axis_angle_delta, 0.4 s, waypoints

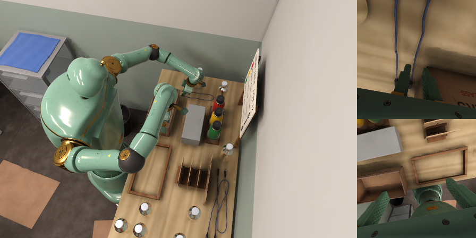R 411 30 373, 0 0 -100, 0 -100 0, 110. L 435 437 50, -33 1 -94, -4 -100 0, 22. Base. Camera 547 -517 1355, -7 50 -87, 98 18 2

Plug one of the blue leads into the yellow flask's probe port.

right position: 0.0 0.0 0.0
left position: 0.1 0.5 -3.8; rotation: -0.21 -0.97 0.14 0.4
base: 0.0 0.0 0.0
